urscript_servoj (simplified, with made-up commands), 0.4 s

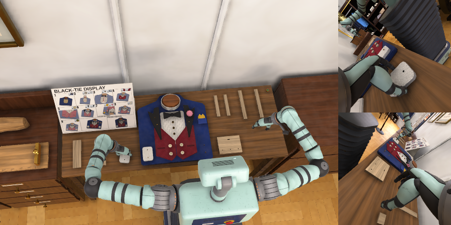R joints 21 77 -10 106 137 -91 -28, 400 -337 1000, -1 0 -100, 21 98 0, 40, tips 13 3 104, 12 76 105, 6 36 63. L joints 29 86 -49 91 151 -80 -81, 356 405 873, 0 -2 -100, 16 99 -2, 35, tips 13 -6 105, 13 -71 106, 6 -36 60. Torso joints 281. Base. Camera -230 284 2761, 40 -7 -91, -11 -99 3
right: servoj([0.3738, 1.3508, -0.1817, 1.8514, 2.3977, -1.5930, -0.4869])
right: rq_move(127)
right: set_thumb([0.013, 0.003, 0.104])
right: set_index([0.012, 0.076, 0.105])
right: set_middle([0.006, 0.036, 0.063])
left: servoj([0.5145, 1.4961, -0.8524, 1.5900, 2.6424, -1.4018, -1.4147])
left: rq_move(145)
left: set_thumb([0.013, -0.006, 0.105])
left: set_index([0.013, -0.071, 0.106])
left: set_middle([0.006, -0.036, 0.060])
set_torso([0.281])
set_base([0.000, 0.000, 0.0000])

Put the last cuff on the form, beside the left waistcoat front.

right: set_middle([0.006, 0.036, 0.062])
left: servoj([0.5226, 1.5248, -0.8420, 1.6214, 2.6588, -1.4093, -1.3904])
left: rq_move(192)
left: set_thumb([0.013, -0.014, 0.105])
left: set_index([0.013, -0.064, 0.106])
left: set_middle([0.006, -0.036, 0.057])
